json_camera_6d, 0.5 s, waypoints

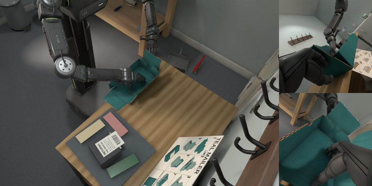R -22 -55 1287, -6 55 83, 71 -57 42, 74, tips 13 -4 105, 18 83 105, 3 83 105, -10 83 102, -24 83 88. L 56 -218 1356, -4 98 18, 13 -17 98, 27, tips 13 -20 104, 17 -60 105, 4 -59 105, -11 -65 102, -23 -65 92. Base. Camera 1868, 7 -56 -83
{"right": {"position": [-0.022, -0.055, 1.287], "rotation": [-0.704, -0.614, 0.357, 0.708, -0.567, 0.421], "gripper": 0.074, "thumb": [0.013, -0.004, 0.105], "index": [0.018, 0.083, 0.105], "middle": [0.003, 0.083, 0.105], "ring": [-0.010, 0.083, 0.102], "little": [-0.024, 0.083, 0.088]}, "left": {"position": [0.056, -0.218, 1.356], "rotation": [-0.990, -0.067, 0.123, 0.133, -0.174, 0.976], "gripper": 0.027, "thumb": [0.013, -0.020, 0.104], "index": [0.017, -0.060, 0.105], "middle": [0.004, -0.059, 0.105], "ring": [-0.011, -0.065, 0.102], "little": [-0.023, -0.065, 0.092]}, "base": [0.000, 0.000, 0.000]}

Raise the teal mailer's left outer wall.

{"right": {"position": [-0.026, -0.050, 1.294], "rotation": [-0.704, -0.620, 0.346, 0.706, -0.558, 0.437], "gripper": 0.060, "thumb": [0.014, 0.001, 0.105], "index": [0.017, 0.083, 0.106], "middle": [0.003, 0.075, 0.107], "ring": [-0.010, 0.084, 0.102], "little": [-0.023, 0.083, 0.088]}, "left": {"position": [0.063, -0.204, 1.317], "rotation": [-0.966, -0.152, 0.210, 0.208, 0.031, 0.978], "gripper": 0.048, "thumb": [0.013, -0.011, 0.105], "index": [0.018, -0.074, 0.105], "middle": [0.003, -0.067, 0.105], "ring": [-0.011, -0.068, 0.103], "little": [-0.023, -0.070, 0.091]}, "base": [0.000, 0.000, 0.001]}
